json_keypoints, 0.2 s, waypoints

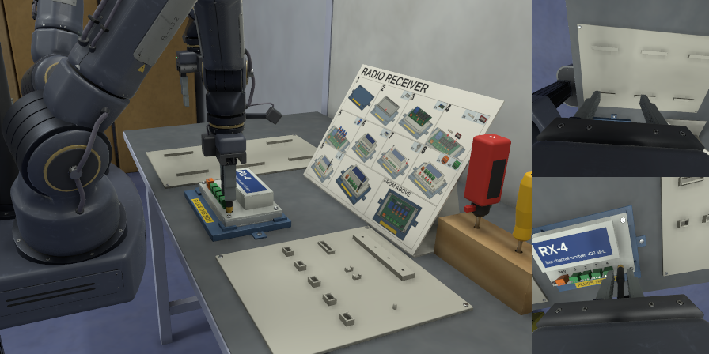R 340 -40 72, 0 0 -100, -11 -99 0, 23. L 393 327 166, 0 0 -100, 100 -1 0, 72. Base. Camera 82 -869 443, 35 86 -37, 93 -37 0
{"right": {"points": [340.1, -40.4, 191.5, 342.3, -19.1, 71.6, 337.6, -61.3, 71.5]}, "left": {"points": [392.6, 326.9, 285.6, 439.0, 326.3, 165.8, 347.0, 326.9, 165.5]}, "base": [0.0, 0.0, 0.000]}

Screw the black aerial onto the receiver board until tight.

{"right": {"points": [340.4, -40.5, 191.6, 332.1, -20.9, 71.6, 348.0, -60.3, 71.6]}, "left": {"points": [392.6, 326.7, 285.4, 438.9, 326.2, 165.5, 347.0, 326.8, 165.3]}, "base": [0.2, 0.1, 0.000]}
